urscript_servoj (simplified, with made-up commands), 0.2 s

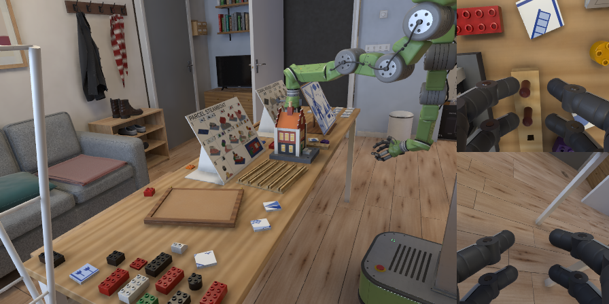R joints 80 -39 52 22 112 -66 -70, 322 -364 636, 88 -22 -42, 5 -84 55, 29, tips 18 -23 147, 18 22 147, -18 22 147, -18 -22 147. L joints -14 32 52 1 32 -103 141, 625 60 864, -1 0 -100, 8 -100 0, 24, tips 18 20 146, 18 -20 147, -18 -20 147, -18 20 147. Torso joints 713. Base. Camera -82 1417 1278, 61 -72 -34, -78 -63 -7
right: servoj([1.3977, -0.6811, 0.9035, 0.3899, 1.9589, -1.1540, -1.2183])
right: rq_move(196)
right: set_thumb([0.018, -0.023, 0.147])
right: set_index([0.018, 0.022, 0.147])
right: set_middle([-0.018, 0.022, 0.147])
right: set_ring([-0.018, -0.022, 0.147])
left: servoj([-0.2471, 0.5644, 0.9140, 0.0117, 0.5662, -1.8059, 2.4624])
left: rq_move(207)
left: set_thumb([0.018, 0.020, 0.146])
left: set_index([0.018, -0.020, 0.147])
left: set_middle([-0.018, -0.020, 0.147])
left: set_ring([-0.018, 0.020, 0.147])
set_torso([0.713])
set_base([0.000, 0.000, 0.0000])

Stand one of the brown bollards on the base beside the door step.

right: servoj([1.3984, -0.6799, 0.9028, 0.3893, 1.9588, -1.1545, -1.2180])
right: rq_move(195)
right: set_index([0.018, 0.023, 0.147])
right: set_middle([-0.018, 0.023, 0.147])
right: set_ring([-0.018, -0.023, 0.147])
left: servoj([-0.2237, 0.5587, 0.8836, 0.0236, 0.5462, -1.7583, 2.5042])
set_base([0.000, 0.000, 0.0001])
